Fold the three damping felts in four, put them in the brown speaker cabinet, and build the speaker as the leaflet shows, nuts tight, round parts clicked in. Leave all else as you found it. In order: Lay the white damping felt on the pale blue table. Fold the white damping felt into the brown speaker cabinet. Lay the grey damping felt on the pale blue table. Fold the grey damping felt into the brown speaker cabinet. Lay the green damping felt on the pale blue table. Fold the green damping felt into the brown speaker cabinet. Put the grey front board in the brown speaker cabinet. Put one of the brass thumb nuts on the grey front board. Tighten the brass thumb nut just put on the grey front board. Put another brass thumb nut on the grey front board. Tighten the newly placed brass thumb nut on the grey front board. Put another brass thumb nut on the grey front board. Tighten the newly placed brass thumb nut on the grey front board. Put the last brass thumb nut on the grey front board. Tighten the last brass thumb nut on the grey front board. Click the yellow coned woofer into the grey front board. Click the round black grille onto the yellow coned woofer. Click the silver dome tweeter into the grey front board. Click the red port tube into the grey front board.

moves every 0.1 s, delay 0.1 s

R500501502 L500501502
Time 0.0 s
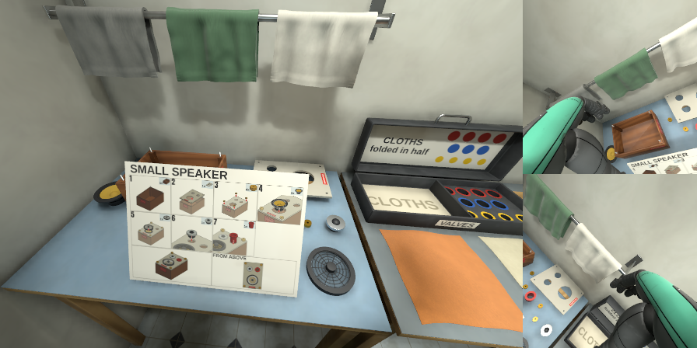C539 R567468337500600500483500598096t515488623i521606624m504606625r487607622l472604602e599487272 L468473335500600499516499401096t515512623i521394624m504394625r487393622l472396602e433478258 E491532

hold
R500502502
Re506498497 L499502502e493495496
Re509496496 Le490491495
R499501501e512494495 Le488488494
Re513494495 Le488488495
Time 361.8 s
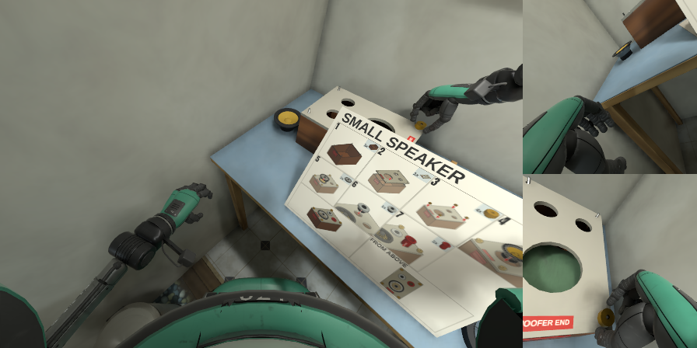C557 R615596359500600500471500596021t515522624i515572625m506544574r490540566l479539560e627532254 L460636312514591538467541415046t515483624i521423625m504423625r487423621l473421609e408587198 E500550

R498501499
hold
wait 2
R499499499
R499498499
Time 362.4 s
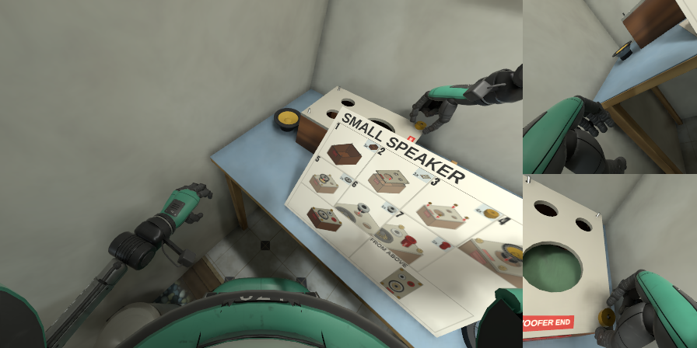C557 R615596359500600500471500596021t515522624i515572625m506544574r490540566l479539560e627532254 L460636312514591538467541415046t515483624i521423625m504423625r487423621l473421609e408587198 E500550

R498497499
R498498498
R498498498
R499498498
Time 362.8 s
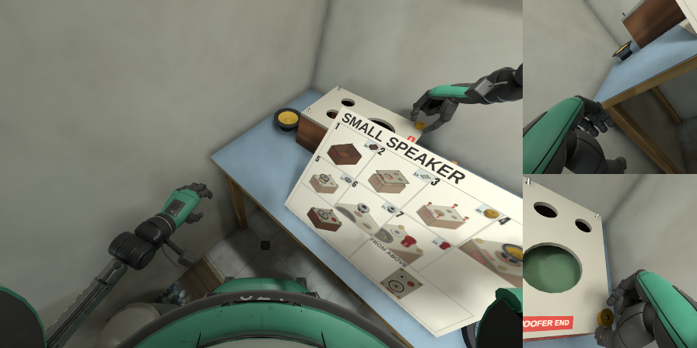C557 R615596359500600500471500596021t515522624i515572625m506544574r490540566l479539560e627532254 L460636312514591538467541415046t515483624i521423625m504423625r487423621l473421609e408587198 E500550

hold
hold
R498500499
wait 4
R498500498
hold
hold
hold
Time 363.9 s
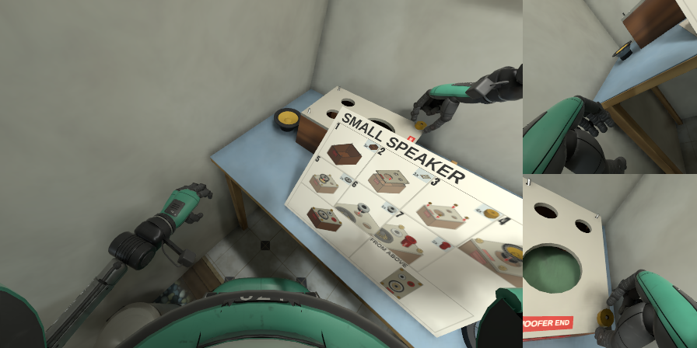C557 R614595359500600500471500596021t515522624i515572625m506544574r490540566l479539560e627532254 L460636312514591538467541415046t515483624i521423625m504423625r487423621l473421609e408587198 E500550

Rt500505500i500496500
hold
Rt500505500i500496500
Rt500504500i500496500
Rt500504500i500496500
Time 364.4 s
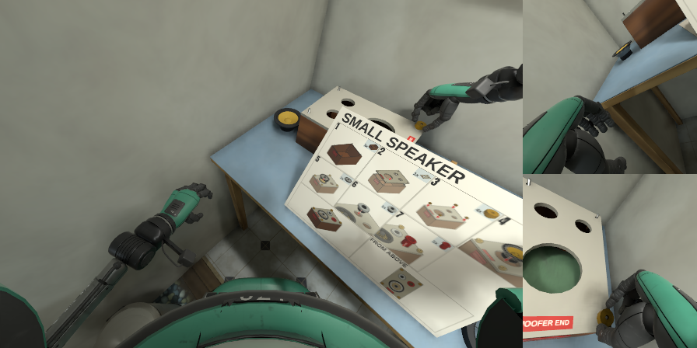C557 R614595359500600500471500596014t515527624i515568625m506544574r490540566l479539560e627532254 L460636312514591538467541415046t515483624i521423625m504423625r487423621l473421609e408587198 E500550

Rt500499500i500496500
Ri500496500
Rt500503499i500498499
Rt500509498i500494498m500500498r500500498l500501498
Rt501513497i501490497m500500497r500500497l501500497
Rt501514497i502489497m500500497l501500497
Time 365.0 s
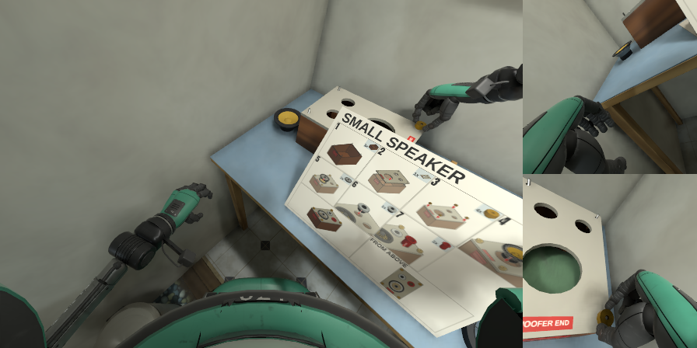C557 R614595359500600500471500596011t515528624i515564625m506544574r490540566l479539559e627532254 L460636312514591538467541415046t515483624i521423625m504423625r487423621l473421609e408587198 E500550

Rm500500497r500500497l501500497
Rm500500497r500500497
Rm500500497l500500498
Rm500500497r499500497l500500498
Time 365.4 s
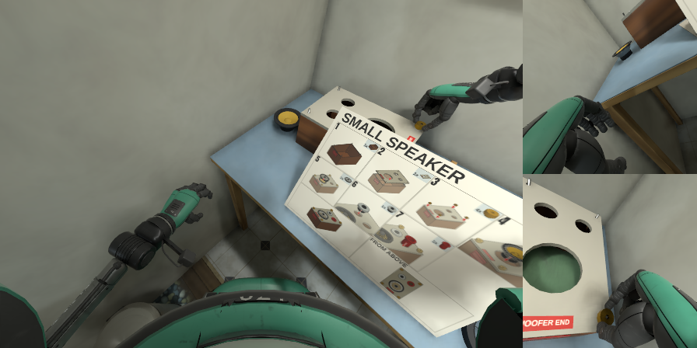C557 R614595359500600500471500596010t515529624i516564625m507544570r491540562l479539556e627532254 L460636312514591538467541415046t515483624i521423625m504423625r487423621l473421609e408587198 E500550

hold
Rm500500497r500501497l500501498
hold
Rm500500497r500501498l500501498
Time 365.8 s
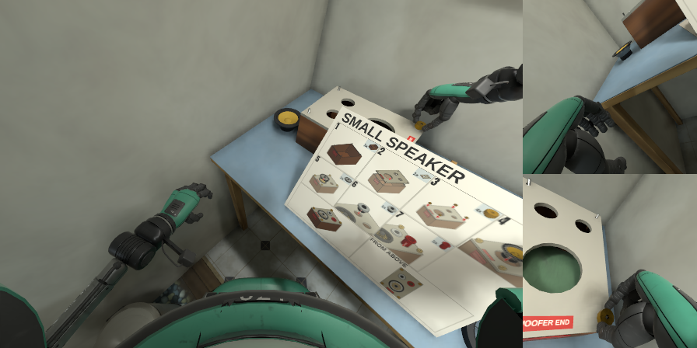C557 R614595359500600500471500596010t515529624i516564625m507544566r490540559l479540553e627532254 L460636312514591538467541415046t515483624i521423625m504423625r487423621l473421609e408587198 E500550

hold
hold
R499500499500503500500m500501499r500501499l500501499
R498500499500509500500
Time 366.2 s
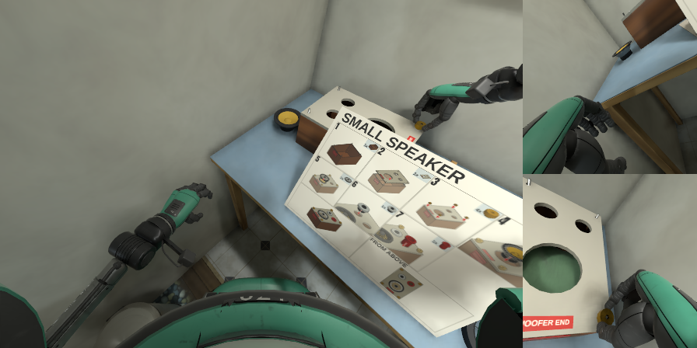C557 R614595359500600500471500596010t515529624i516564625m507544564r490541557l479541551e627532254 L460636312514591538467541415046t515483624i521423625m504423625r487423621l473421609e408587198 E500550

R498500499500514500500
R498500499500516500500r499502499
R498500499501517500500
R499500499501517499500t503511497i500491497
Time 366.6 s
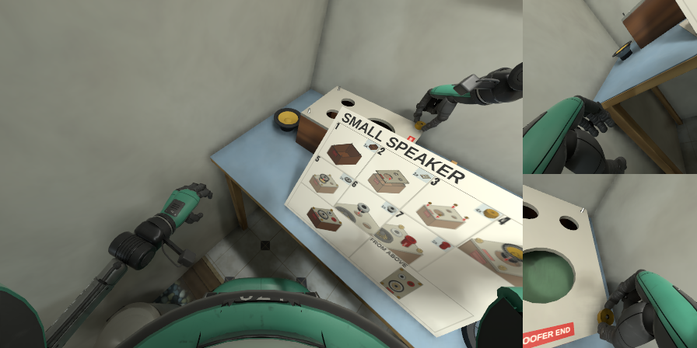C557 R614595359500600500487500599010t514529624i516563625m507545563r490542556l478541551e627532253 L460636312514591538467541415046t515483624i521423625m504423625r487423621l473421609e408587198 E500550

R499500499500516499500t504507499i500495499
R499500499500516500500i500496499m500500501r500500501l500500501
R499500498500517500500t506508498i500495499
R499500499500494500500
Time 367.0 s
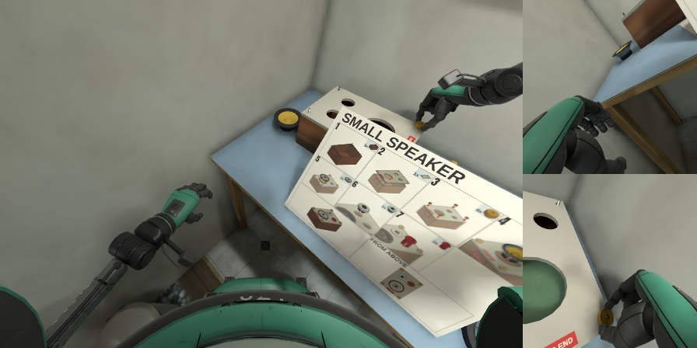C557 R615595359500600500513500599010t512529624i516564625m507545563r490543556l478542551e627532252 L460636312514591538467541415046t515483624i521423625m504423625r487423621l473421609e408587198 E500550

hold
R499500499
hold
hold
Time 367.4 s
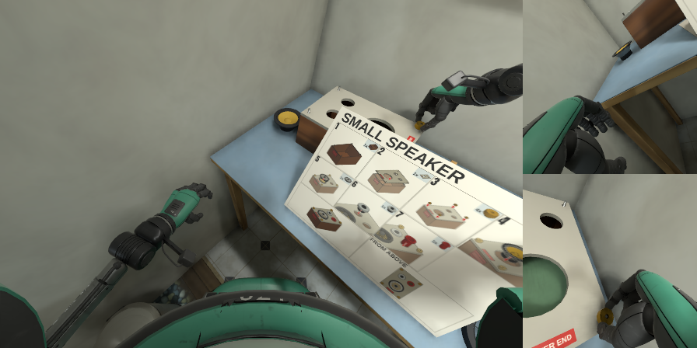C557 R615595359500600500505500600010t514529624i515564625m507545564r490543557l478542551e627532252 L460636312514591538467541415046t515483624i521423625m504423625r487423621l473421609e408587198 E500550

Rt502504499i501497499
Rt501500500i501500500
Rt500499500i500501500
Rt500498500i499502500
Rt500498500i499502500
Rt501497500i500503500
Rm500499502r500499501l500499501
Ri500502500m500499505r500498503l501498503
Rt500499500m500499507r500499503l500499502
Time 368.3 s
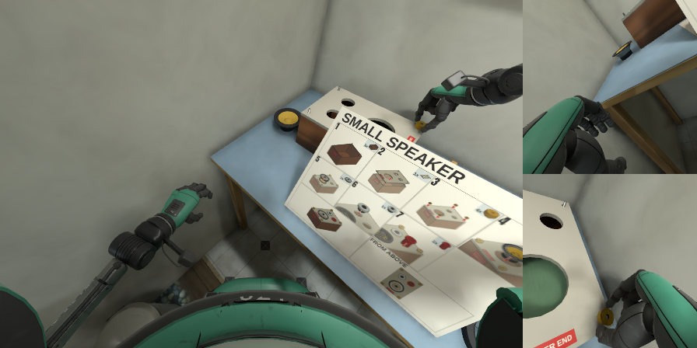C557 R615595359500600500505500600017t515525624i515568625m507544565r490542557l478541552e628532252 L460636312514591538467541415046t515483624i521423625m504423625r487423621l473421609e408587198 E500550

Rm500500506r500499506l501499505
Rm500500502r500499505
Rm499500502r500499505l501499504
Rm499500502r500500502
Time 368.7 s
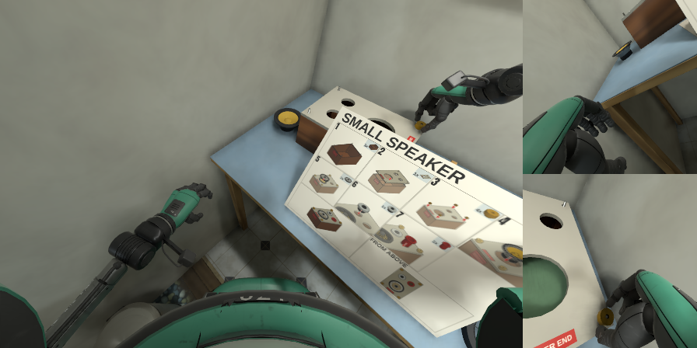C557 R615595359500600500505500600018t515524624i515569625m507544571r490541564l478539557e628532252 L460636312514591538467541415046t515483624i521423625m504423625r487423621l473421609e408587198 E500550

Rr500500502l500500502
Rm500500502
R499500499500499500500
hold
R498500499500499500500
